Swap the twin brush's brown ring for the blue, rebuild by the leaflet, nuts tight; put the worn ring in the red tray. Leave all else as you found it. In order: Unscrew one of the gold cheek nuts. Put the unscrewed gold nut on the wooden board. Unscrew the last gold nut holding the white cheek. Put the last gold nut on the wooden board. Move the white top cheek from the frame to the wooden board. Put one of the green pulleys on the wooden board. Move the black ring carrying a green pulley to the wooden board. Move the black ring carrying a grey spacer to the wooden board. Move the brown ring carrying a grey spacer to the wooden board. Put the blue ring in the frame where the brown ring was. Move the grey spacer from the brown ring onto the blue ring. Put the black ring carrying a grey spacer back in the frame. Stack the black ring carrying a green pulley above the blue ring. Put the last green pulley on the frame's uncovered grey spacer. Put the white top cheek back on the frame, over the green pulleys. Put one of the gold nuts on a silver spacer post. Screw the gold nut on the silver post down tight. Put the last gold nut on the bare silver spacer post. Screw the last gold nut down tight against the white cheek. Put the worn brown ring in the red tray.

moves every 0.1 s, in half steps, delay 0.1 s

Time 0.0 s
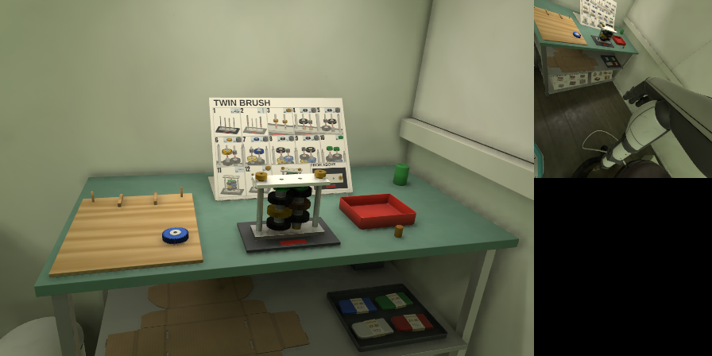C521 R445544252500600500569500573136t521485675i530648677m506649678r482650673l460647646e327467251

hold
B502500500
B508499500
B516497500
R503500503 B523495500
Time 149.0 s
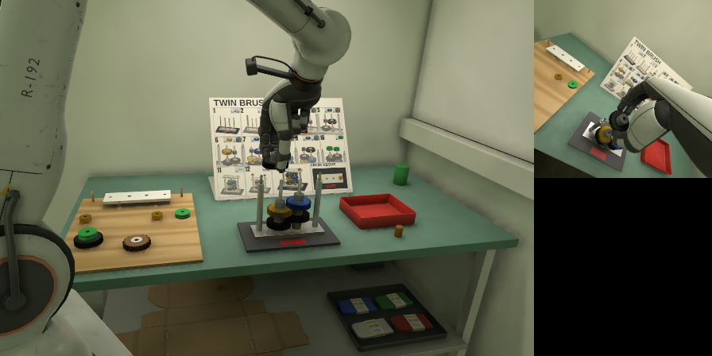C521 R512567455499600500475500597051t521531676i534603678m509603678r485561579l469560572e458472351

R509526497501502499500
R499516499
R497504497
hold
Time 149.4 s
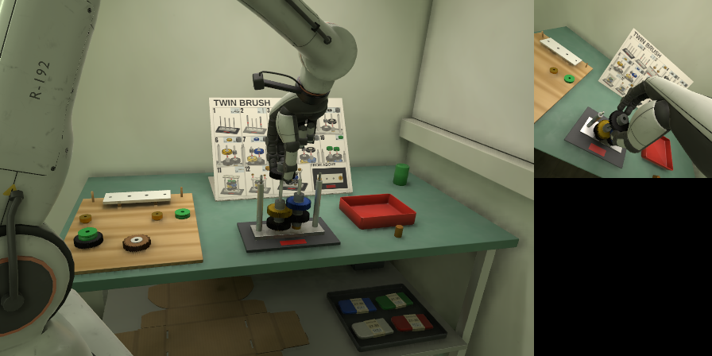C521 R514572455499600500477500597051t521531676i534603678m509603678r485561579l469560572e460473353

hold
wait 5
R499500499
R499502499
R499506496
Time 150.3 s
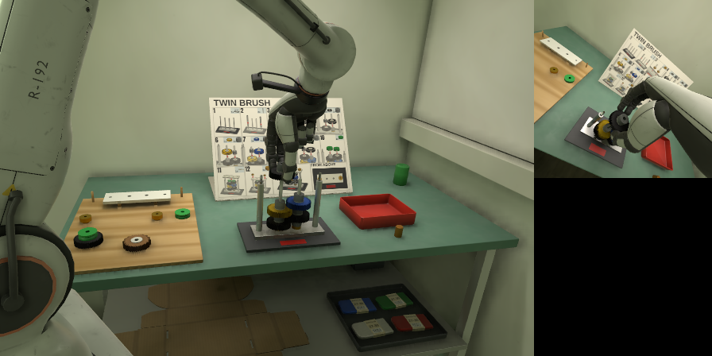C521 R514573455500600500477500597051t521531676i534603678m509603678r485561579l469560572e460473353

R499506496
R500508497
R500508500
R499506499
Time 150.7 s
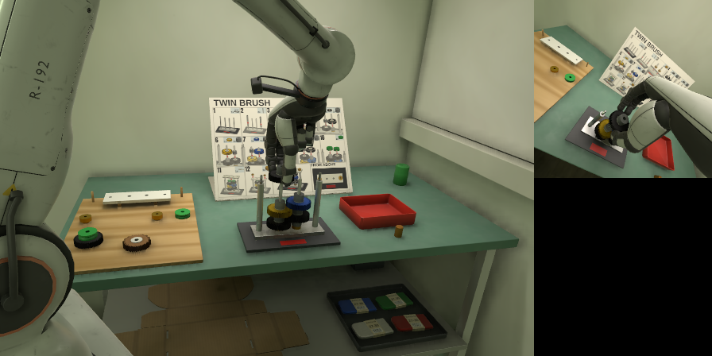C521 R514574455500600500477500597051t521531676i534603678m509603678r485561579l469560572e460473353

hold
hold
hold
R500522497
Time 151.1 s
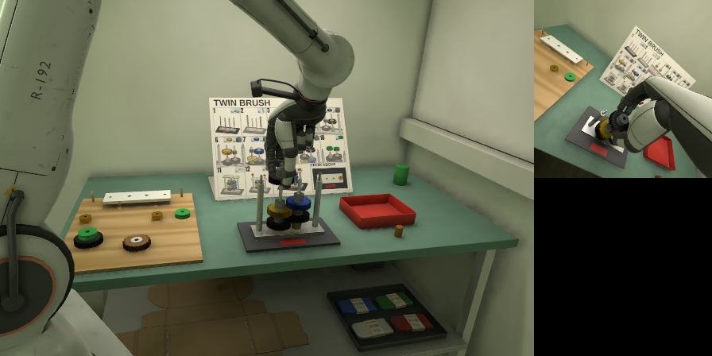C521 R514575455500600500477500597051t521531676i534603678m509603678r485561579l469560572e461473354

R500548497
R500558497
R499548499
R499526499
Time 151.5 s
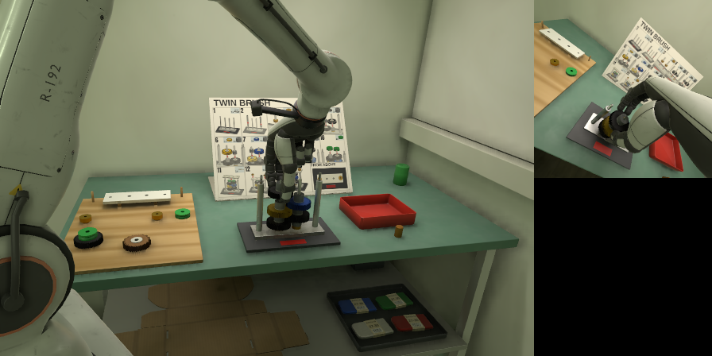C521 R514585455500600500477500597051t521531676i534603678m509603678r485561579l469560572e463474356

R500506497
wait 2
Rt501509499i499495499m500495499
R499498499t500503500i500498500m500498500
Rt500499500i500501500m500501500
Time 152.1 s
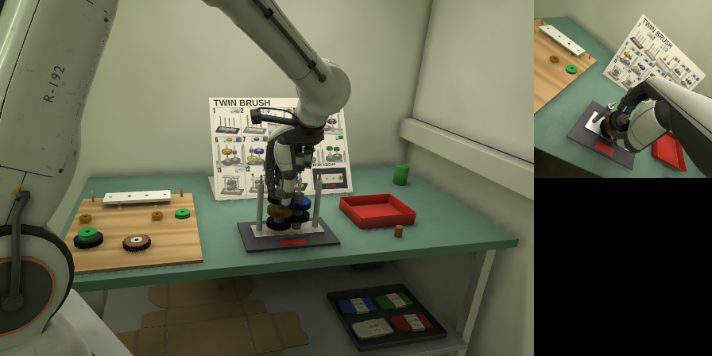C521 R514587455500600500477500597051t521530676i533603678m509603678r485561579l469560572e464475357

Rt500499500i500502500
Rt500499500i500502500m500502500
Rt500498500i500503500m500503500
Rt500494500i500506500m500506500r500499502l500499502
R500496497t500499500i500501500m500501500l500500504
R500480497t500495500i500504500m500505500r500497508l501497507
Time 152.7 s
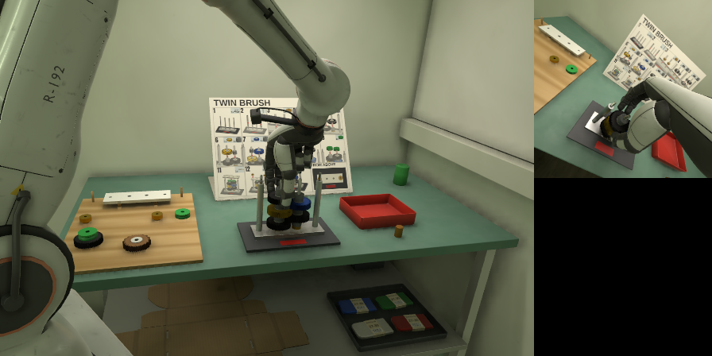C521 R514587455500600500477500597059t521527676i534607678m509607678r485561580l468559573e464475357

R500456497t500494500i500505500m500506500r500498506l502496506
R499436499i500506500m500506500r500499504l501497506
R497430497r501498505l501498504
R482438495499498499500l501500503
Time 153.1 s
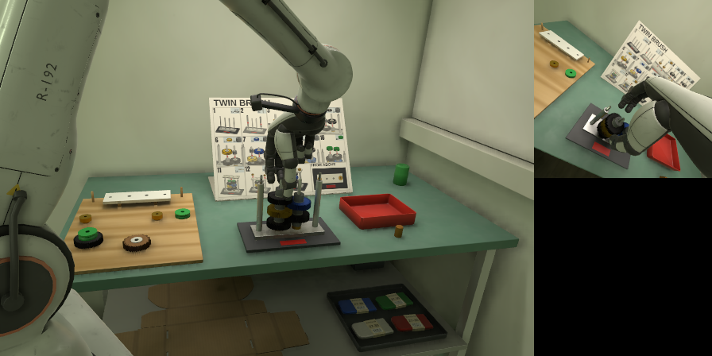C521 R514579455500600500477500597072t521520676i534613678m509614678r486558587l469555580e462473355

R458456490499494499500t501499500r500498504l501500503
R428476485500490500500r500500503
R407494480499488501500
R395506478499488501500r500501502
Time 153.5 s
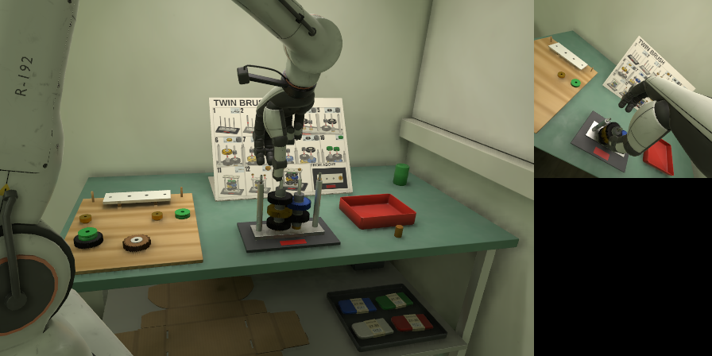C521 R505570453501600500473500596074t521519676i534614678m509614678r486556592l470555584e455470349

R392514478500486503500
R392520478500486503500
R395522478500486503500
R397522478500486500500
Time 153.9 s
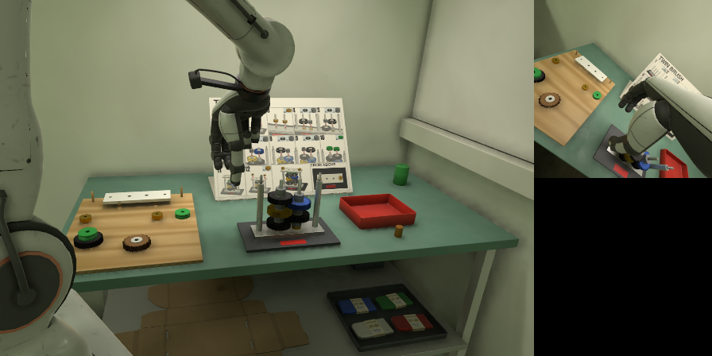C521 R482572449501600500464500593074t521519676i534614678m509614678r486557594l470555585e445468341

R395526478500486503500
R396528480500488503500
R396528480500488503500
R399526480500486503500
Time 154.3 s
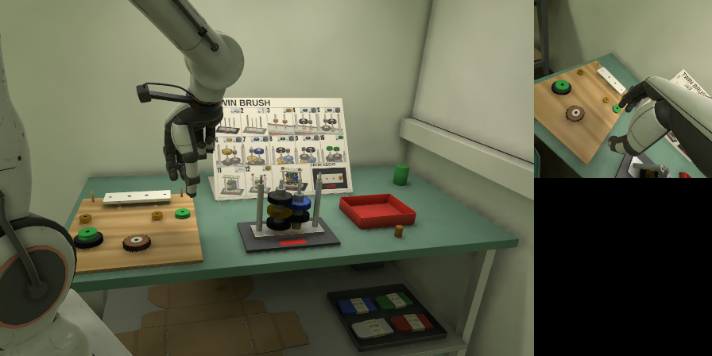C521 R459578445501600500455501589074t522519676i534614678m509614678r486557594l470555585e440467333

R399528480500486503500
R400530478501488501500
R402532480503488503500
R400534481501488504500
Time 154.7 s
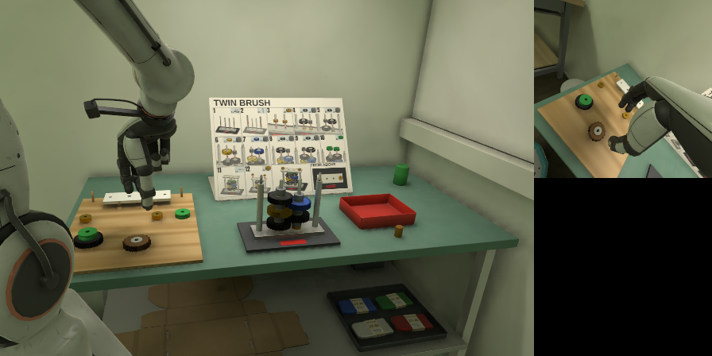C521 R436585440502600499446501584074t522519676i534614678m509614678r486557594l470555585e438467329

R403538481500488503500
R414546482500488503500
R435554487501492504500
R463542493501496504500
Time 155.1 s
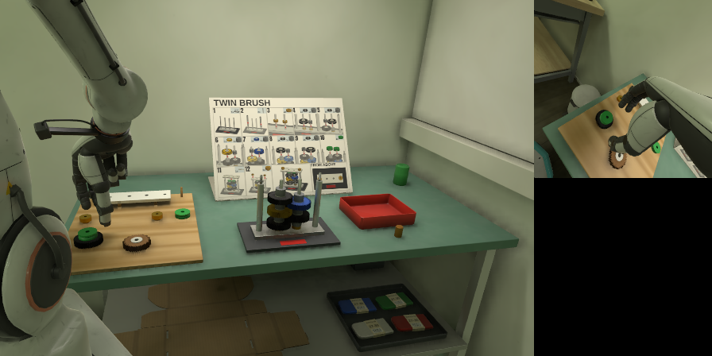C521 R416594436502600499439502579074t522519676i534614678m509614678r486557594l470555585e439467331

hold
R501498499
R503496500501500501500
hold
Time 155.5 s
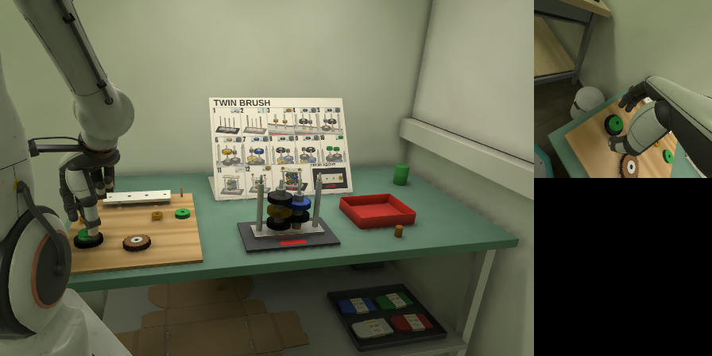C521 R411599435500600500437501578074t522519676i534614678m509614678r486557594l470555585e439467335

R501500499t500501500i500499500m500499500
R501512499m501500500
R501530501501500501500t500505500i500498500m500498500r500500499l500500499
R501538501t500503500i500497500m500497500r499500500l500501500
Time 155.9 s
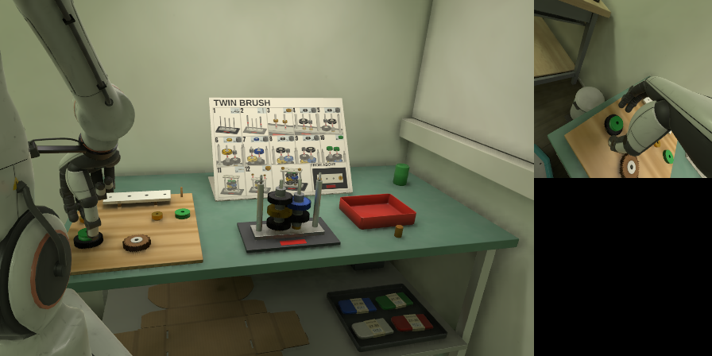C521 R411600435500600500437500578073t522519676i534613678m509614678r486557594l470555585e439467336

R501534499t500503500i500498500m500498500
R501520499t500499500
R501506499t500501500i500499500m500499500l501500500
Rt500507500i500497500m500497500r500501498l501500498
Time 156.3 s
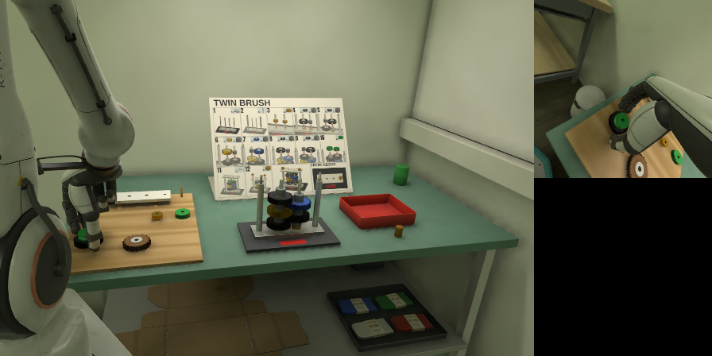C521 R411608436500600500437500578068t522522676i534611678m509612678r485557594l469556585e438468343

Rt499500500i500500501m499500500r501500500l501499500
Rt500505500i500497500m500497500r500500499l500500499
Rt500498500i501500500m500499500r500500501l500500501
Ri500499499m500499500
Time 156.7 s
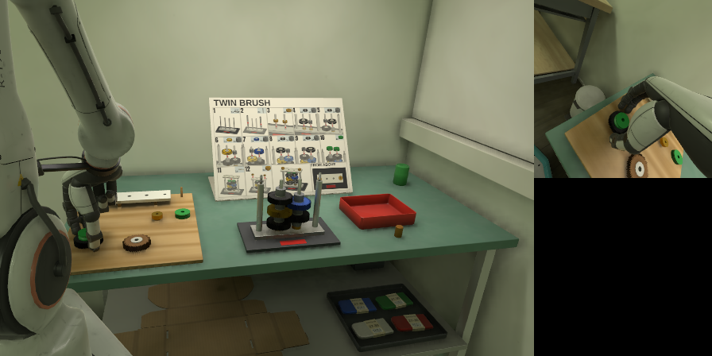C521 R411608436500600500437500578062t521526677i534609678m509609678r486557593l470556584e438468343

Ri500501500m500501500
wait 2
R501500499t500504500i500496500m500496500
Rt500509500i500490500m500490500
Rt500511500i500488500m500488500
R501500499t500504500i500498500m500499500l501500499
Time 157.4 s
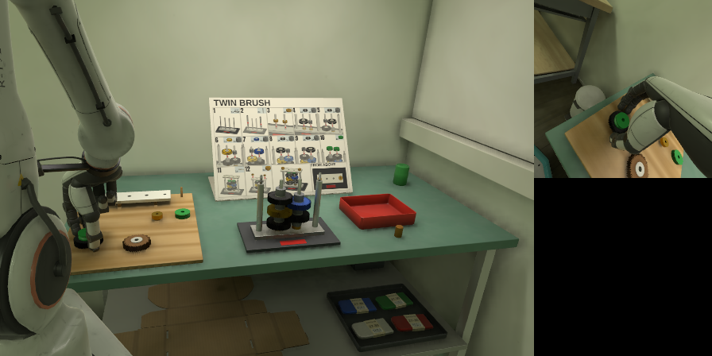C521 R411608436500600500437500578056t522527677i534605678m509605678r486557594l470556585e438468343

Rt500508498i499499499m500499499r500501496l501500497
R503500497t501514497i499497499m500498498r500500496l501500496
Ri499495499m500495498r500500496
R501494499t501513498i499492499m500493498r500500496l501501496
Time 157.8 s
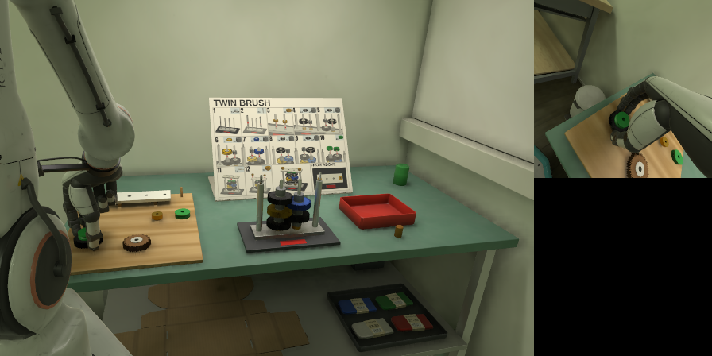C521 R411608436500600500437500578051t521531676i534604678m509604678r486558591l470556582e438468343

R504486499t501512498m500492498r500500496
R521460502500502500500r500501496l501501497
R542436507500504500500r500501496l500501497
R569432512500508500500
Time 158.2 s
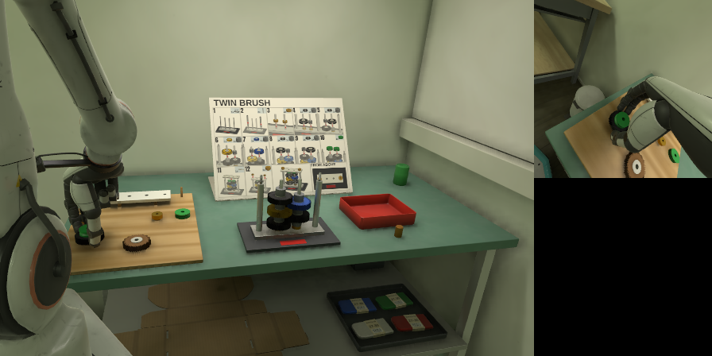C521 R413604436500600500437500578051t522531676i533603678m509603677r486557586l470557578e439467340

R589442516499510499500r500501496l500501497
R600450519499512499500
R603454519499512499500r499501497l500501497
R604456518497512500500
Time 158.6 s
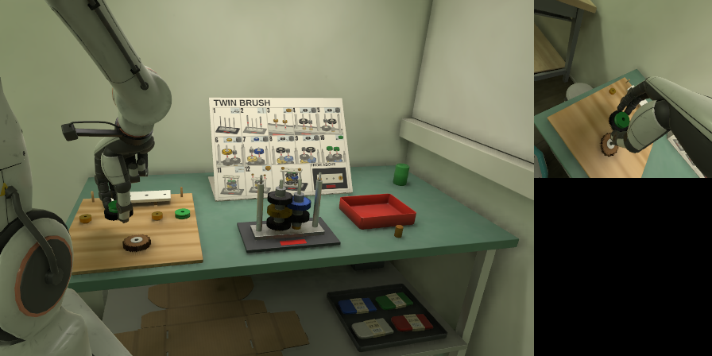C521 R430591440499600501443499582051t522531676i533603678m509603677r486558582l470558574e439467332

R607456518499512499500r499502498
R607460518497512497500
R604462518497512497500
R605462519499512499500
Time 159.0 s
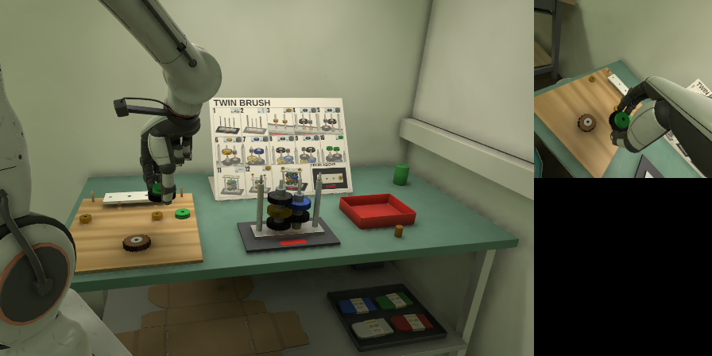C521 R453582444499600501451499587051t522531676i533603678m509603677r486560580l469559572e440467334

R605462519500512497500
R608464519500512497500
R605464519499512499500
R608466519499512499500
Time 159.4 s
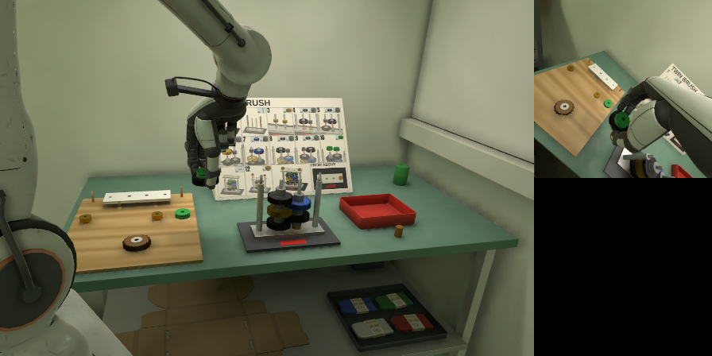C521 R475574448499600501458499591051t522531676i533603678m509603677r486560580l469559572e444468340

R608468519500512497500
R608472519500512497500
R611476519500514497500
R607486518500514497500
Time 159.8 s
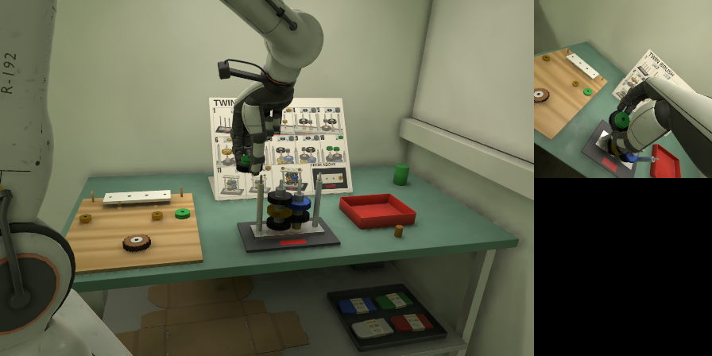C521 R499567453499600500467499594051t522531676i533603678m509603677r486560580l469559572e453470348

R604496518500512497500
R586518516500510497500
R562536511501508499500
R530532505
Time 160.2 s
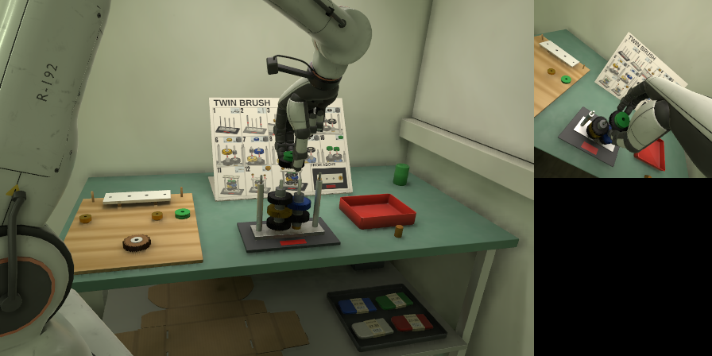C521 R521567457499600500475500597051t522531676i533603678m509603677r486560580l469559572e464474356

R508518500
hold
hold
hold
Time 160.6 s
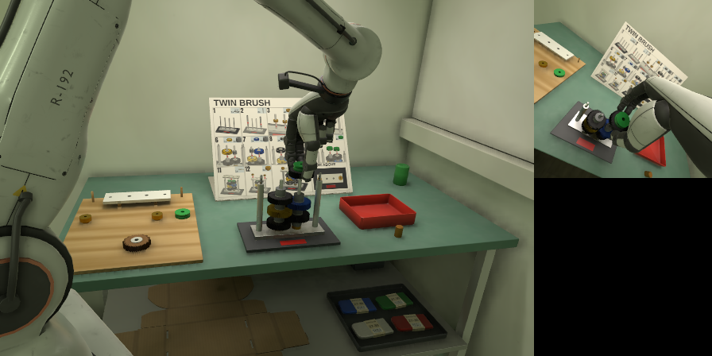C521 R525572458499600500477500597051t522531676i533603678m509603677r486560580l469559572e467476358

hold
hold
R496498498
hold
hold
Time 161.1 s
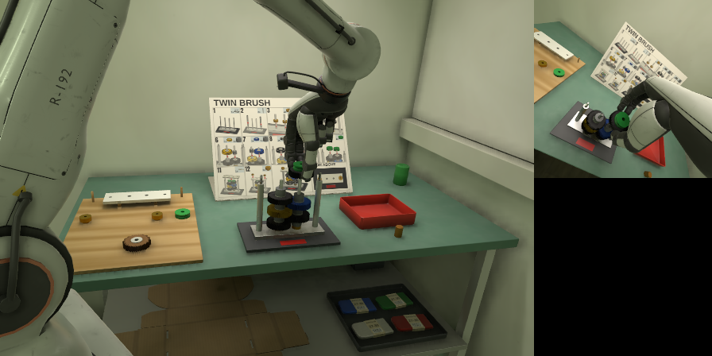C521 R525572458500600501477499597051t522531676i533603678m509603677r486560580l469559572e467476358

hold
R500500497
R500502494499500499500
R500506494
R500508497
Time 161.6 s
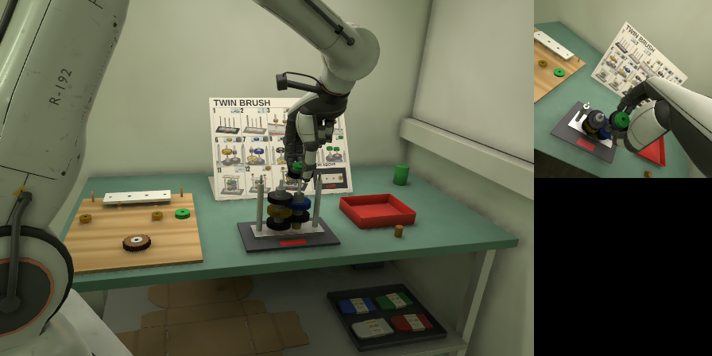C521 R525573457500600500477500597051t522531676i533603678m509603677r486560580l469559572e467476358

R500508497
R500508497
R499506499
hold
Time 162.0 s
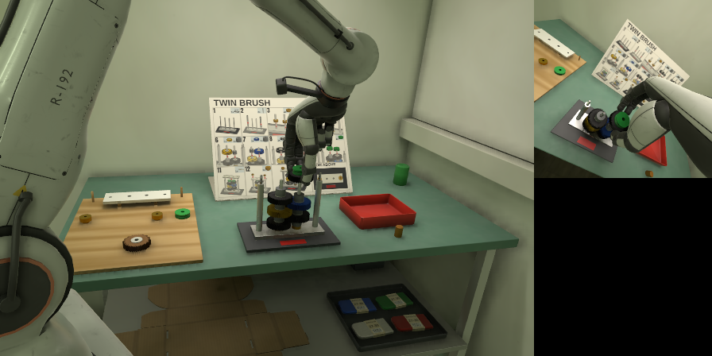C521 R525575457500600500477500597051t522531676i533603678m509603677r486560580l469559572e467476358

hold
hold
R499514496
R500532497
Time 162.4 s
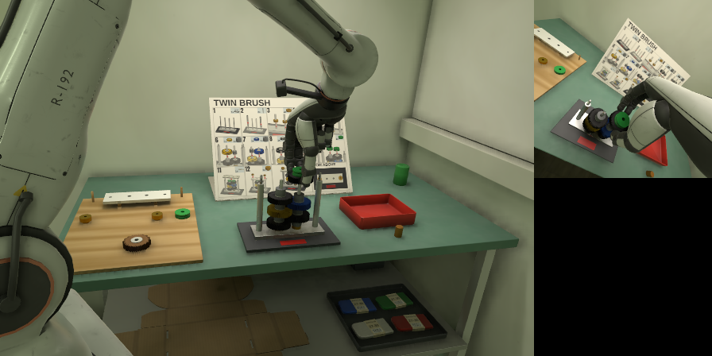C521 R525575457500600500477500597051t522531676i533603678m509603677r486560580l469559572e467476358

R500536497
R500530497
R500516497
R499504499
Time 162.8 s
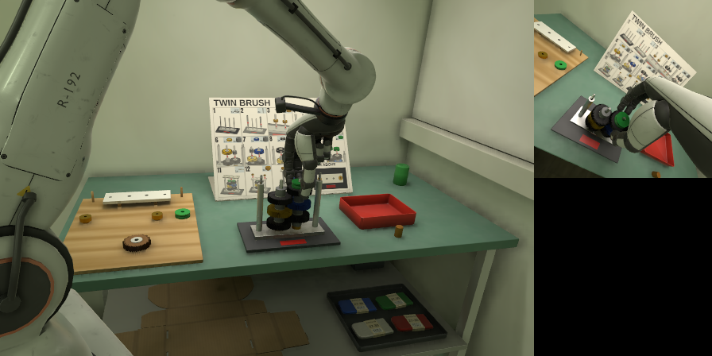C521 R525583457500600500477500597051t522531676i533603678m509603677r486560580l469559572e469477360

hold
hold
Rt500510499i500495499m499495499
R500498497t500503500i500498500m500498500
Rt500499500i500501500m500501500
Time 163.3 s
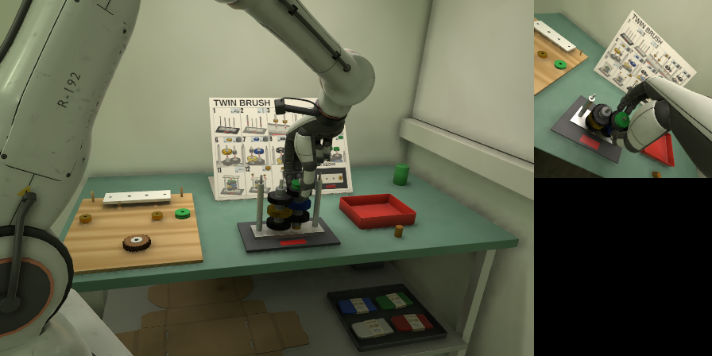C521 R525583457500600500477500597051t522531676i534603678m509603677r486560580l469559572e469478360

Ri500502500
Rt500498500i500502500m500502500
Rt500498500i500502500m500503500
Rt500494500i500506500m500506500r500499502l500499502
R499496499t500499500i500501500m500501500r500498509l501497508
R499472499t500504500i500497500m500498500r500497514l501496512
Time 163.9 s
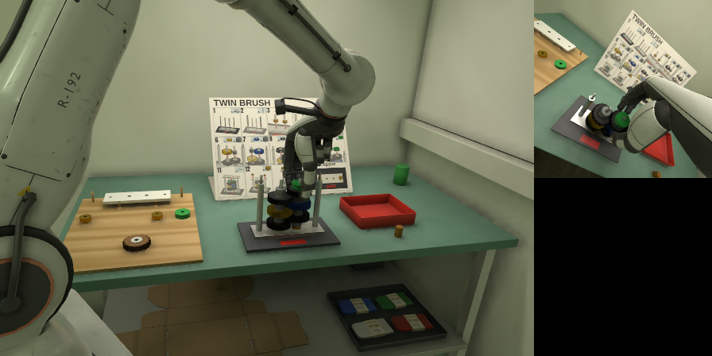C521 R525583457500600500477500597059t521527677i534607678m509608678r486560580l469559573e469478360

R499436499t500510499i499493499m500494499r500499509l501498507
R489416500500498500500t500502500i500497500m500497500r500500506l501500505
R473420503500496500500t500504500i500498500m500498500r500500501l501500501
R449442510500490500500t500497501i500501501m500500501r500500502l501500502
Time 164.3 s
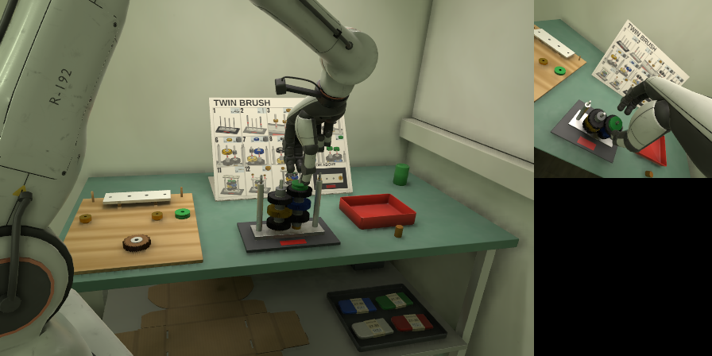C521 R524572457500600500476500597050t521532676i533603678m509604677r486557592l470556583e466475357

R420470514499486501500i500501500
R406496517499484501500t500497500
R402510518500482500500
R402520518501482501500
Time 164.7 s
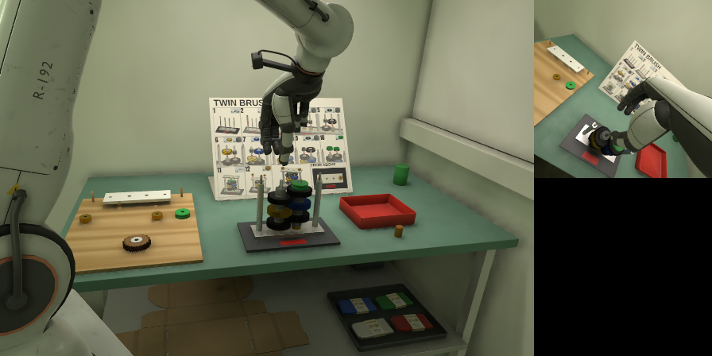C521 R509564461501600500467500595053t521530677i533604678m509604678r486557594l470555585e459473355

R405526518500482503500
R407532518500482503500
R409536517501482501500
R410540515501484501500
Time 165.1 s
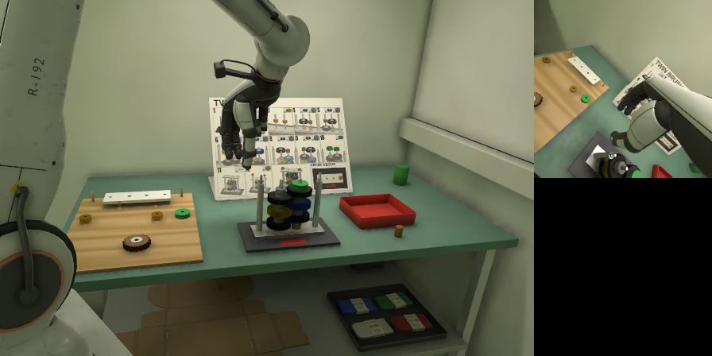C521 R487570465501600499455501589054t521529677i534604678m509604678r486557594l470555585e454472355

R410542515501484501500
R416548516501484501500
R420556514501486501500
R429566512501488501500
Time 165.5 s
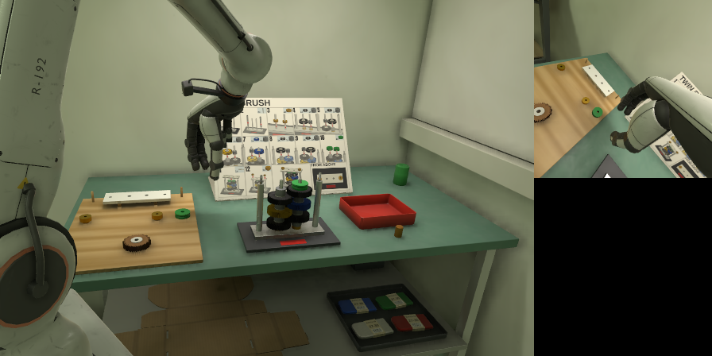C521 R468580469501600499444501583054t521529677i534604678m509604678r486557594l470555585e452473359

R440576509503490503500
R459582506503492503500
R480578502
R493554498
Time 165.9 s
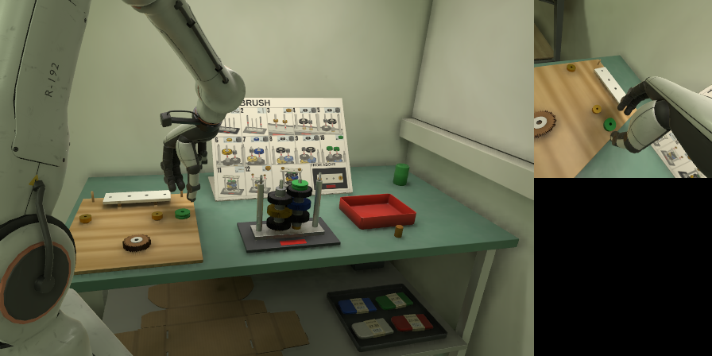C521 R455596472501600499437501578054t521529677i534604678m509604678r486557594l470555585e451476367

R499522499
R501502499
hold
hold
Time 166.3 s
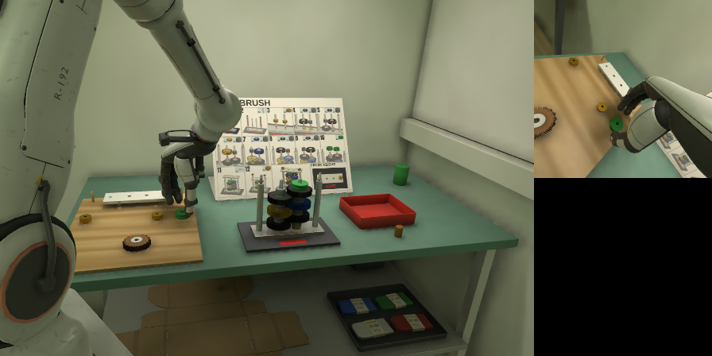C521 R454603472500600500437500578054t521529677i534604678m509604678r486557594l470555585e452478371

hold
hold
R502498496
hold
hold
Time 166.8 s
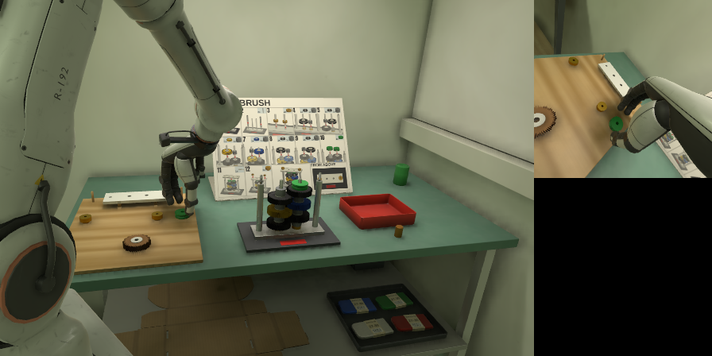C521 R454604472500600500437500578054t521529677i534604678m509604678r486557594l470555585e452478371

R501500499t500501500m500499500
R501508499i500499500
R503516500500498500500t500505500i500498500m500498500r500500499l500500499
R501518499t500502500m500497500r500499500
R501514499500500500500m500499500
